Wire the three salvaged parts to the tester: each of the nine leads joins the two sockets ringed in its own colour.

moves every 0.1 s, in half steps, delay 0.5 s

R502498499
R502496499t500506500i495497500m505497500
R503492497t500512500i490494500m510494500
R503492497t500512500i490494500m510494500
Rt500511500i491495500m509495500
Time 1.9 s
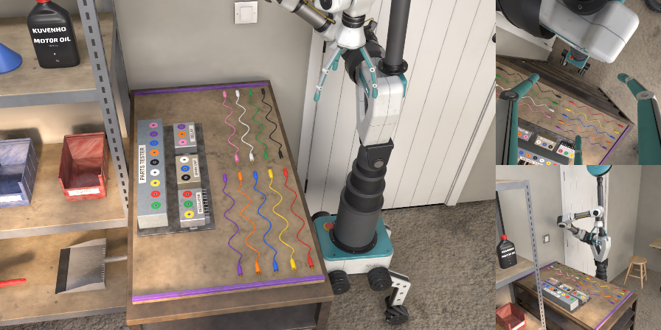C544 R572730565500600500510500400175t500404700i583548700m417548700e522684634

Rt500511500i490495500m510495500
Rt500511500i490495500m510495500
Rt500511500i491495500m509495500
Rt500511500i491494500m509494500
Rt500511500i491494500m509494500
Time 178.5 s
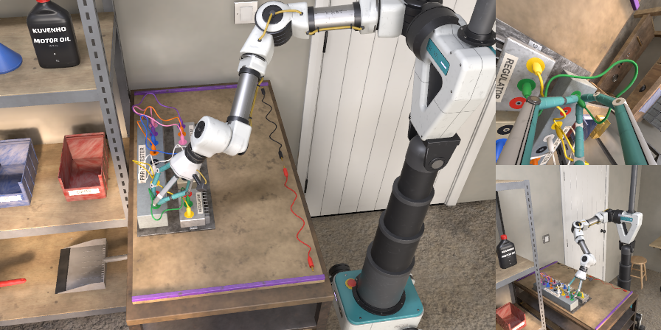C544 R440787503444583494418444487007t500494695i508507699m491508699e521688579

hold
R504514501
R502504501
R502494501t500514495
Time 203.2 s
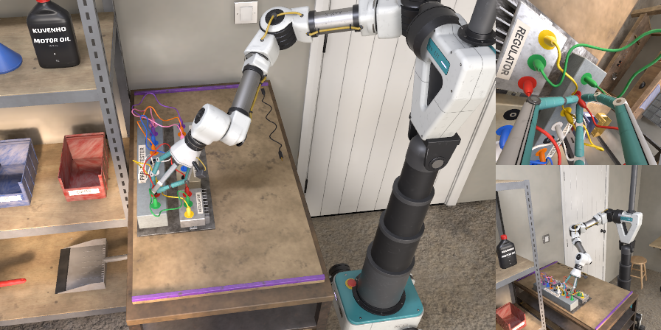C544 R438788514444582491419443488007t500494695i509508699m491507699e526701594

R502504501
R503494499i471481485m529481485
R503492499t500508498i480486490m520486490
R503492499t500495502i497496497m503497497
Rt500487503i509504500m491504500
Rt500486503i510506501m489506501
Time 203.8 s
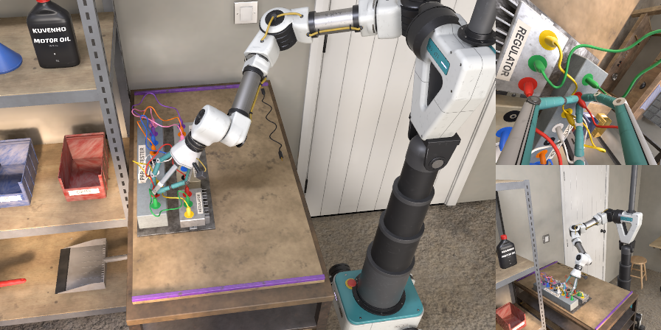C544 R438788514443582491419443488007t500493695i509508699m491507699e526701594

Rt500487503i510506501m489506502
Rt500489502m495503501
Rt500489502i504502500m499500500
R504500499t500489502
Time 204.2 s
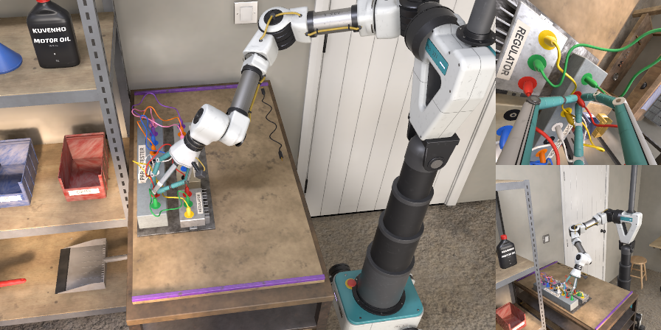C544 R438787514444583492418444488010t500489697i510506699m490506699e526700594

R505496498t500489502i502501500m501500500
R507488498501500498500i501501500m501500500
R509462499502500494500t500490502
R511432500502500488500t500501500i496498499m505497499e490450505
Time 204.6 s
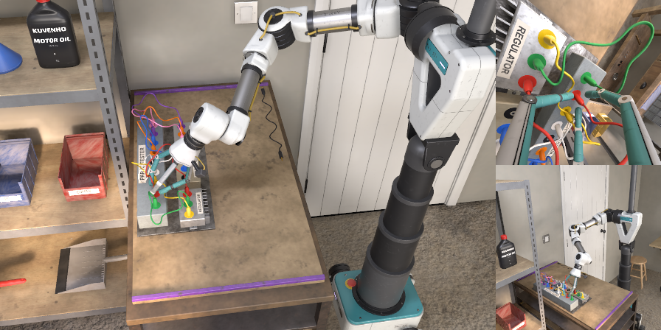C544 R438786514444583492418444488031t500481698i520512700m480512700e526700594

R509390499503500474500t500514497i487493496m512493496e480414491
R513362500508500456500t500523493i477487492m522487491
R516344502509500441500t500500501i502501501m495503501
R528340504509500440500m485509505
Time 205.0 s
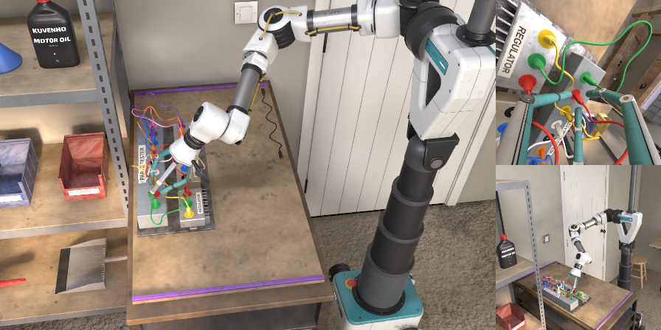C544 R438785515445583492418444488036t500475699i522512699m480511700e526698595

R555352524507498451500m479516507
R592392546505498463500m492505502e507440534
R612448573503500474500t500499500m500500499e522466587
R617490587504502478500m503498499e529484602
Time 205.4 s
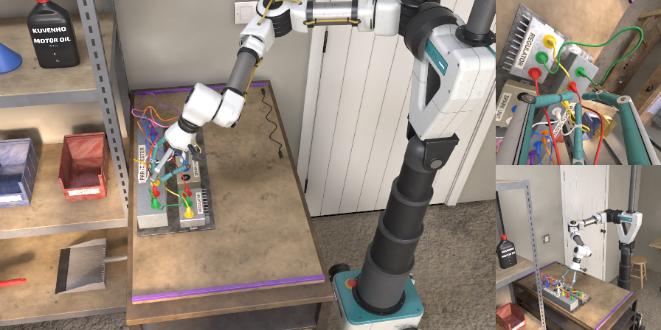C544 R440769516459591495410459487001t500489695i506503694m497500694e522683592

R621524593504508476500
R620540592503516475500
R618552592501534475500
R614556590501552475500
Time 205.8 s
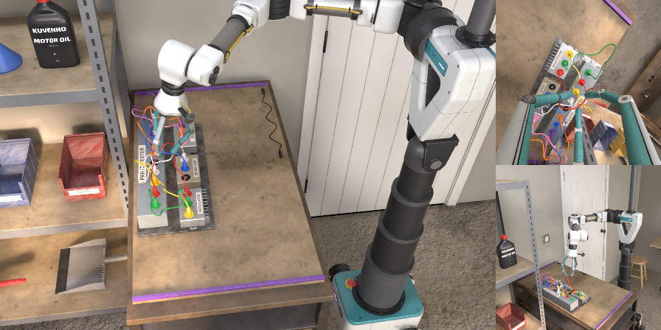C544 R452747520485599498402485485034t500478700i519511699m477513700e523671595

R613560592499570474500e555526599
R611560592496582475500e568522606
R613562592494590476500
R611560592490592479500
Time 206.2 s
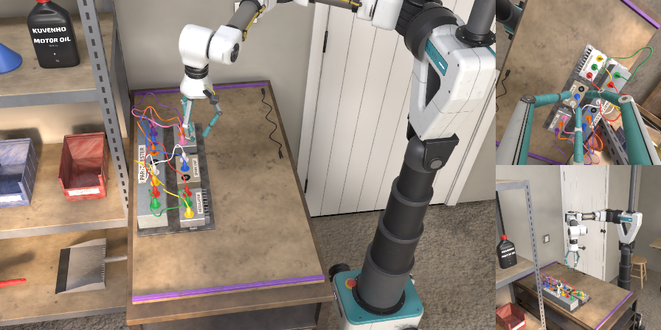C544 R473751537498600499400498491032t500478700i519511699m480512700e530672614

R613560592489594483500
R615560593488596487500t500504500i498499501m502498500
R617560594491594490500t500506500i496498501m504497500
R616562589493588495500t500505500i496498500m504497500
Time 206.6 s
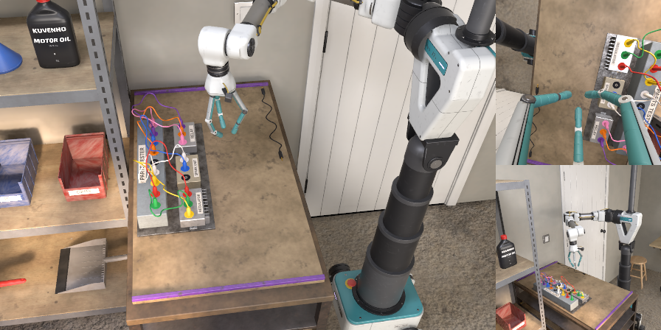C544 R493761553511599495406512531032t500478700i519511699m480512700e541677632

R606572577497576497500t500504499i495497499m505498499
R590580558498564499500t500500499i499499500m502499500
R559580532500546500500m501500500
R532572512500530500500t500499500
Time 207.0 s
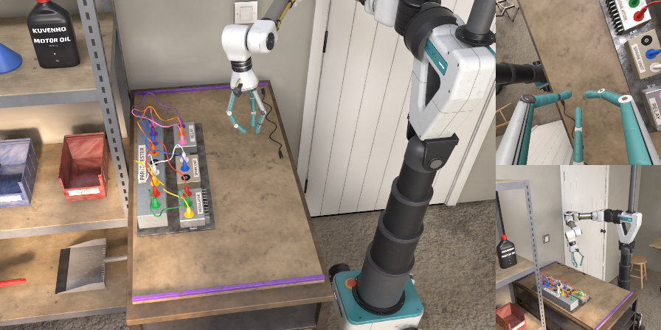C544 R512772568514597481439524575029t500480700i518510700m481511700e563681653

R513548500
R503524497
R503506497502502501500
hold
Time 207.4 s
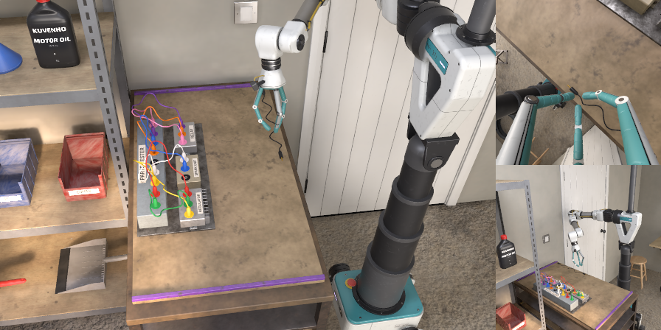C544 R529785581506596474477526594020t500484699i514508700m486508699e584683663

hold
hold
R505522474e478508490
R509542452e458518481
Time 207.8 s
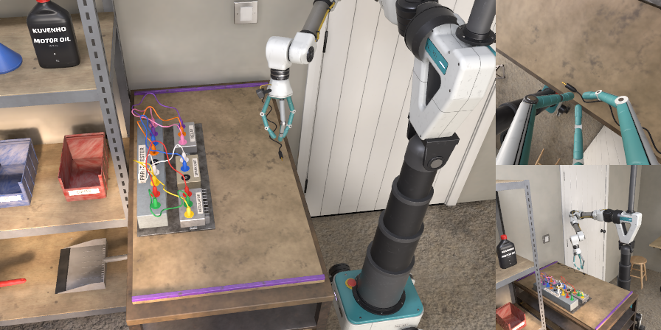C544 R531793582503596474486526595021t500483699i515508700m485508699e584685663

R510552450
R506542466
R505528485
R505518493496500499500
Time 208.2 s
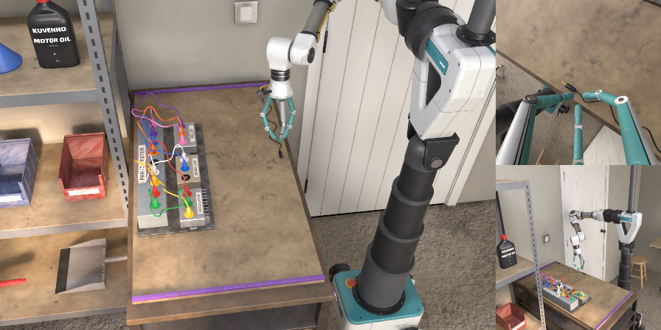C544 R531793581503597474487526596021t500483699i515508700m485508699e583685662

R504512495480500497500
R504514495466500494500t500499501
R503514497469500497500
Rt500498501i497498500m502499500
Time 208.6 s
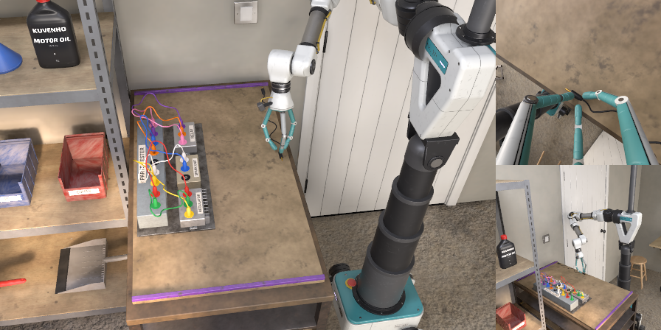C544 R532801575504597475487526596021t500483699i515508700m485508699e576689659

R503506492494500500500i496498500m504498500
R505504487i496498500
Ri496499500m503499501
Rt500503499i498500500m501501500
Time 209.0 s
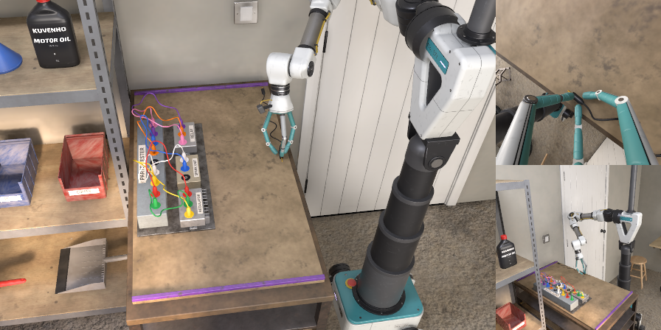C544 R532803573506593463487538592020t500483699i514508699m486508699e579688660

Rt500509497i492497497m507497497
Rt500514496i486493494m513493495
Rt500514496i483491493m516491494
Rt500512496
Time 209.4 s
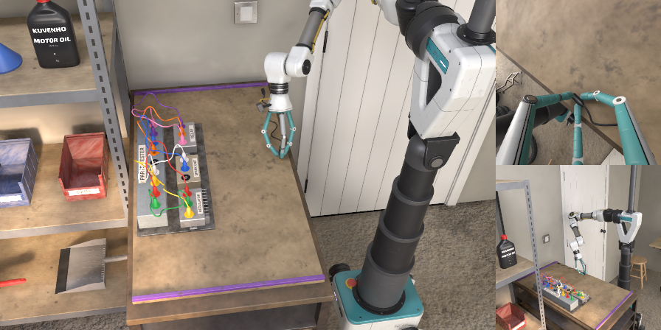C544 R532803572506591458488542590016t500481700i510505699m489505699e579688660

R504496499t500513496i482490492m517490493
R504490499m518490492
R503470497
R499446496504496501500i482490492
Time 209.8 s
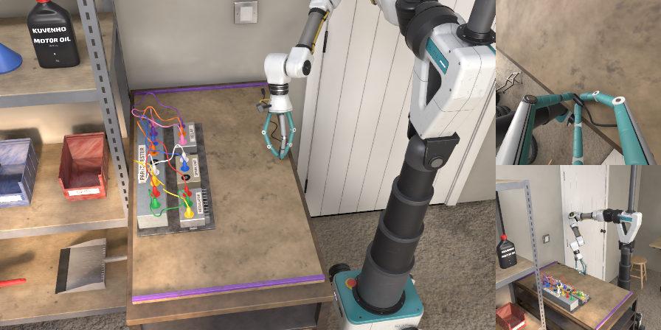C544 R532803572506591458487542590013t500484698i509505699m490505698e579688660

R480420484510482502500t500510497i481490492m519491492
R446402468519464505500
R408404447531444509500e380484439
R379424430538430514500t500509497i480491491m520492491
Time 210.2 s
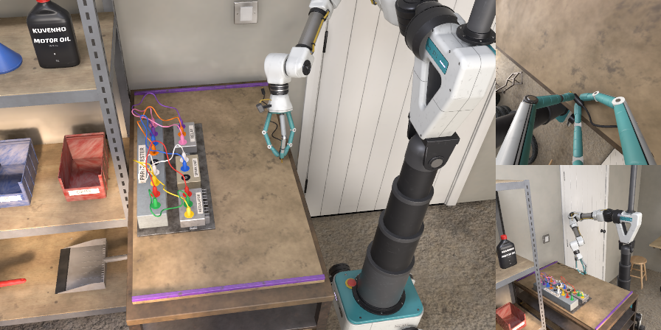C544 R532803572506591458488543590010t500486698i509504698m490504698e580688661

R367446422541420521500
R370460419541418528500
R379466422537416533500
R390470428533416538500e410488397
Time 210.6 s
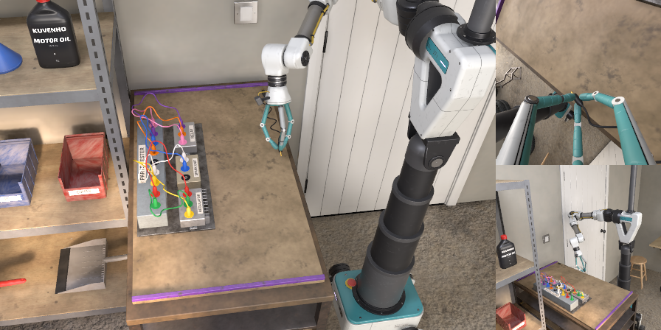C544 R527790569509593465475536590010t500487698i509504699m490504698e572686657

R392474433527416542500e435486417
R395478436522416544500i479492491m520493491e455488437
R392480440515418546500e468494452
R387480442511420546500e481500470
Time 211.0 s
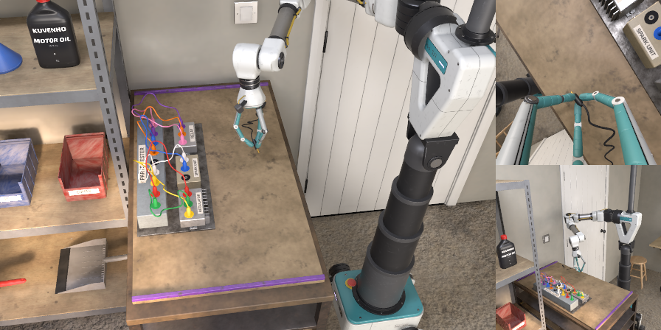C544 R504781558507599492433510574009t500487698i509504698m490504698e545684636

R387492448506428543500e490510481
R395510455502442535500e493520485
R416532467499460525500e495530485
R444546479497478514500e494532483
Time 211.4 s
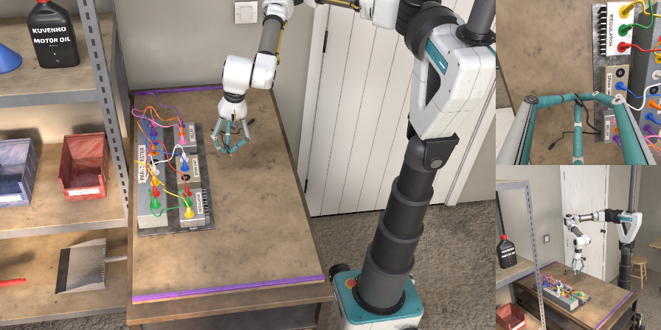C544 R484777548483598505407482532009t500487698i509504698m490505698e535681622

R472542490t500508498i479493491m521494492
R491526495
hold
hold
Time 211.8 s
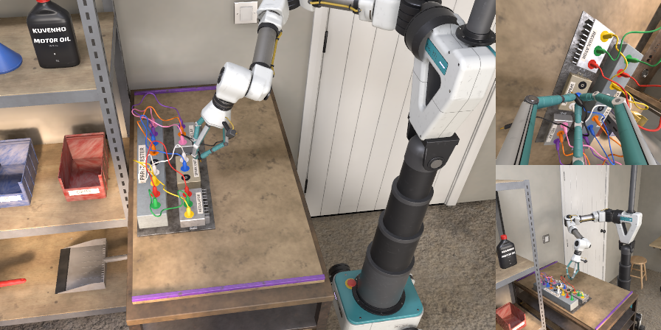C544 R463777539460592497409460492009t500487698i509504698m490505698e532684618

hold
hold
hold
R506512500499500519500
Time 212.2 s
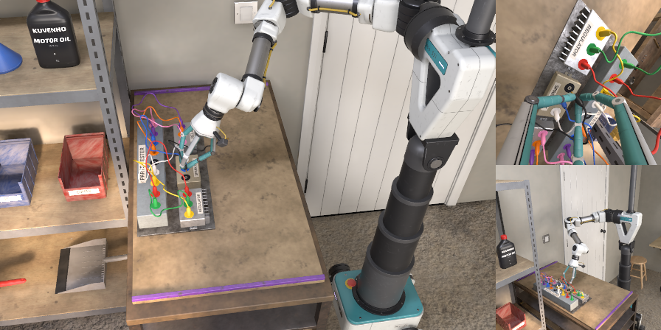C544 R457783537457590493411456487010t500487698i508504699m491505698e532687616

R510526502498500533500t500507498i479494491m522494491
R512534502497500531500
R509524499
R503518497m521494491
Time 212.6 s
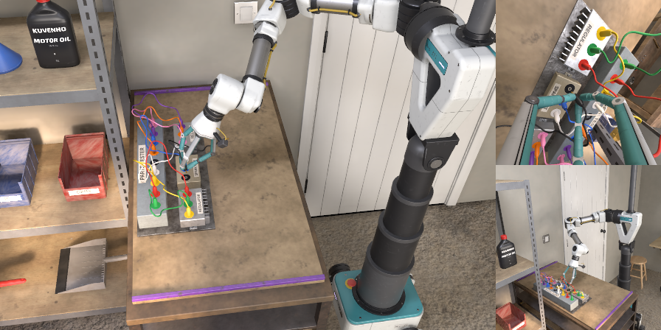C544 R457783537457590493411456487010t500487698i508505699m491505698e532687616

R501516496i478494490
Rt500506498
R503504499
Ri478493491
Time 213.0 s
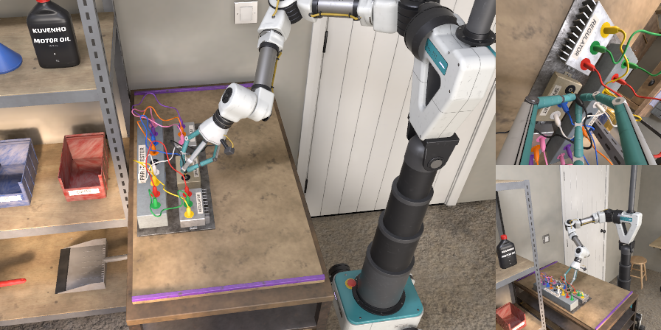C544 R457788537444582492419443488010t500487698i509505699m491506698e535695619

hold
Rt500505499
hold
R503502499t500512496i469488485m531489485
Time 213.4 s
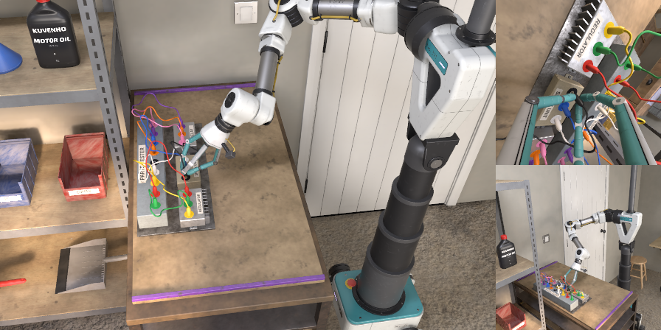C544 R457790537443582492419443488010t500487698i508506698m491506698e535696619

R503508499t500514495i467487483m533488484
R503514499i466487483m533487483
R503518499m533487483
R502520501i468487484m532488485
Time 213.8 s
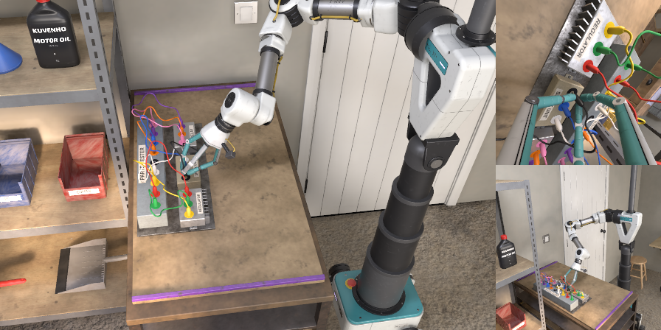C544 R457790537443582492419443488010t500487698i508506698m491506698e535696619

R504522501t500511497
R504520501
R504524501
R504526501
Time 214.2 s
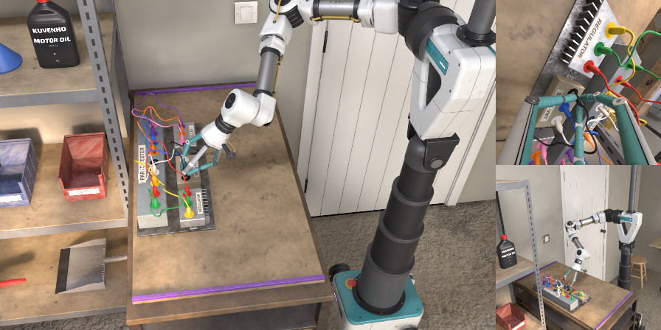C544 R457791537443582492419442488009t500490697i508507698m491507698e535697619

R503528503t500508498i467485483m531485484
R503528503t500515494i472480485m526480486
hold
hold
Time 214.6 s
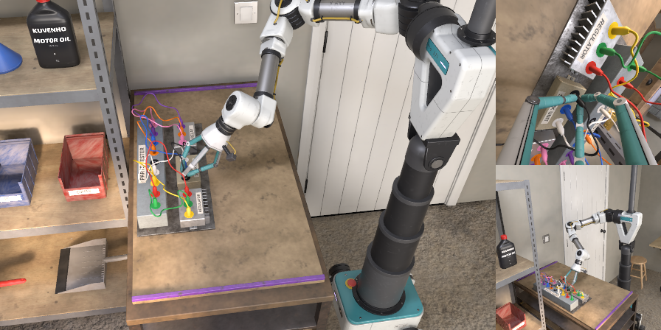C544 R458792537443581492419442488009t500491696i508508698m492509698e535698619

hold
R500508500t500509497i478484490m521485490e498494499
R502498501t500503499i492495497m507495497
R501496498t500499500i500501500m499500500
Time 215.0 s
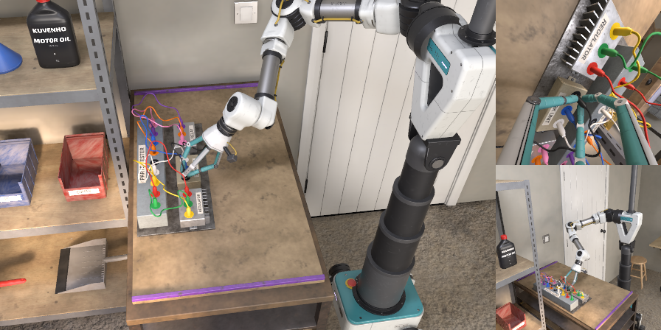C544 R458794537442581492420442488008t500494695i508509698m491510698e536699619

R501496498501500496500t500499500i501501500m499501500
R498488499504500482500
R492478499507500464500
R484466496508502448500
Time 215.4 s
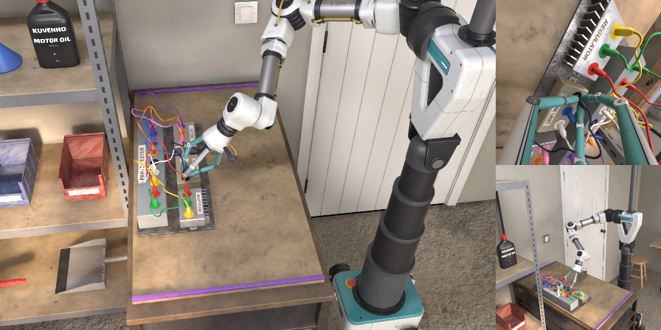C544 R458793537443582492419442488009t500493695i509509699m491509698e535698619

R483460494507502439500t500490504i502498500m498497501
R486462491506500443500m500496501
R493468489504500455500m501496501e468462431
R501482492503500474500t500497501m503497500
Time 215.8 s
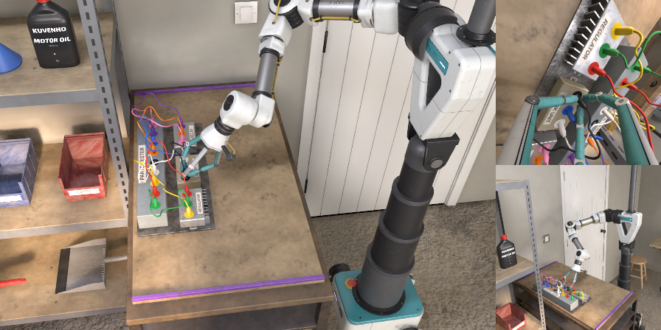C544 R458793538450587493414450487013t500492695i511510699m489511698e533694617

R502488494502500488500i501500500m504497500
R505496498m504498500
Rm504498500
R504504499m504497500
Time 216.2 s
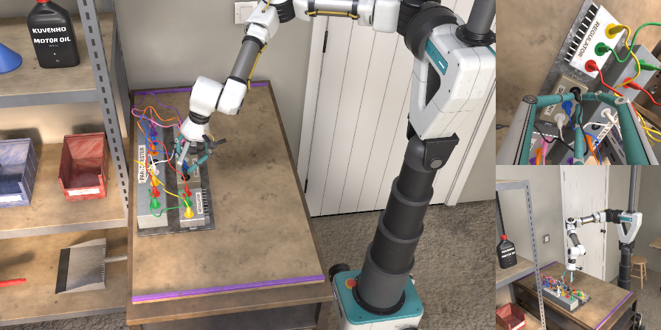C544 R456788537481598497403480486018t500482699i513508699m489507699e527685605

R504508499m500499500
R506516500t500504499i495497499m505497498
R508520501t500508498i490494497m510494496
R508522501t500511497i487492495m514492494
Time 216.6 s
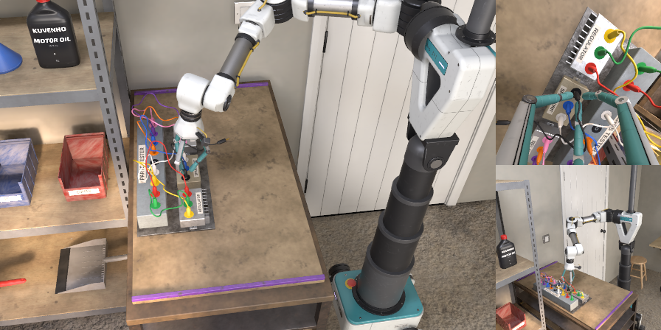C544 R457787537486599498402486486016t500481699i514508699m493504700e525683603

R508522501t500509498i488493496m514491494
R511522500i488493496m514492494
R511524500
hold
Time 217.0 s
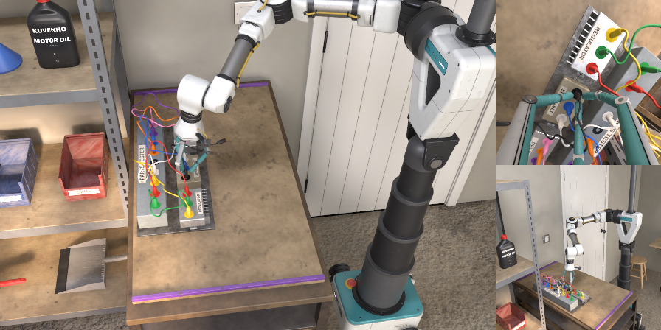C544 R457789537486599498402486486011t500485698i511506699m494504699e526684603

hold
hold
hold
R505502498t500503499i495492498m510494497
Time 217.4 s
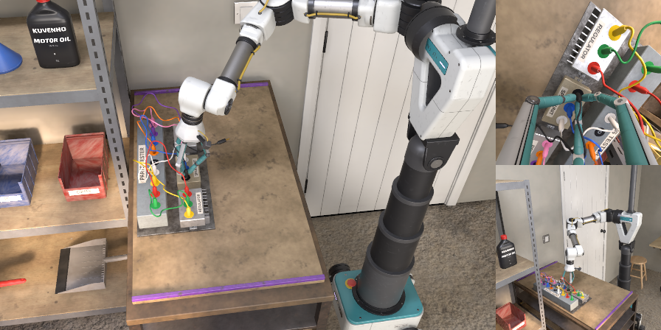C544 R457791538485599498402485486006t500490697i508509698m495503698e526686603

R503496499t500501500i498497499m503498499
R503494499t500499500i501500500m499500500
Rt500499500i501501500m498501500
R503490497t500498500i502501500m498501500
R502484494t500497500i503501500m498501500
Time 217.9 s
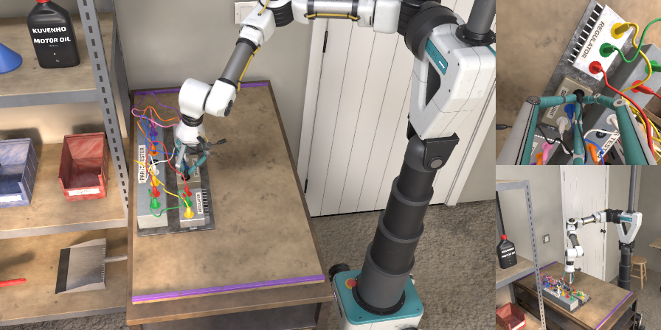C544 R457792538485599498402485486005t500490697i506510698m496502698e526686603

R503478492m498501500
R503476492t500499502i502494501m501500501
R503478492m502499501
R502482494t500501502i500495501
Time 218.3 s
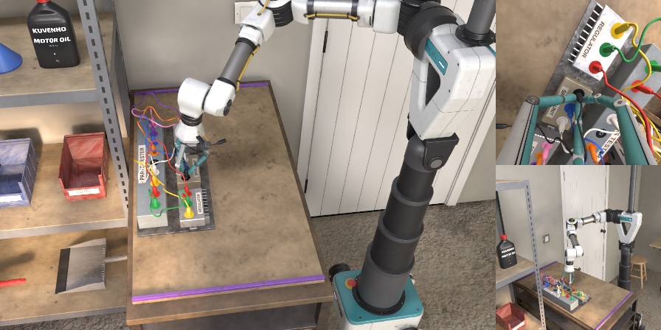C544 R457792538486599498402486486008t500488697i507511698m494503698e526686603

R502488494t500504500i497497500m499500500
Rt500506500i496497500
Rt500502500i496497500
Rt500502499i498498499m504498499
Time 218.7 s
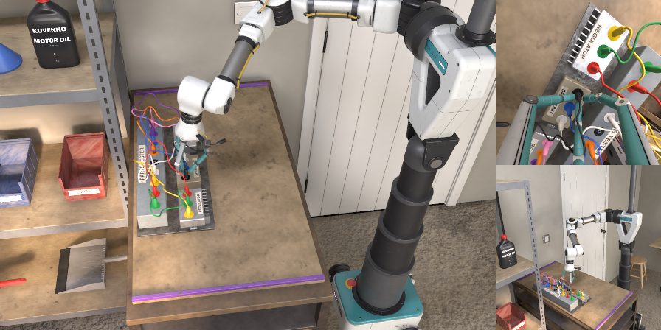C544 R457789537486599498402486486012t500486699i510509699m492504699e526684603

R502502501t500507497i492495496m510495496
R504508501t500511496i487492494m515492494
R506514502t500509497i490494496m511494496
R508520501t500510497i489493496m512493496
